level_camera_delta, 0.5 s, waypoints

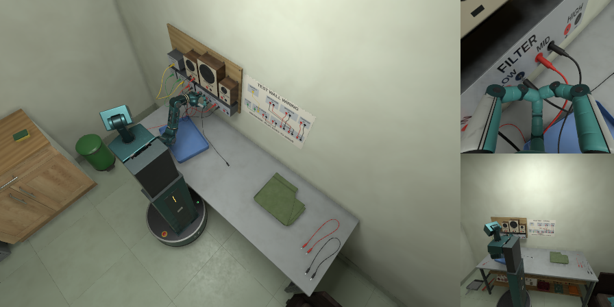R -182 1331 1217, 71 68 18, -32 53 -79, 0, tips 0 -5 133, 9 5 137, -9 5 137. Base. Camera 1620, 0 86 52, 100 0 0

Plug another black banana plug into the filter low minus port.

R503500503500500500511t500513489i476486475m524486475 B500500500
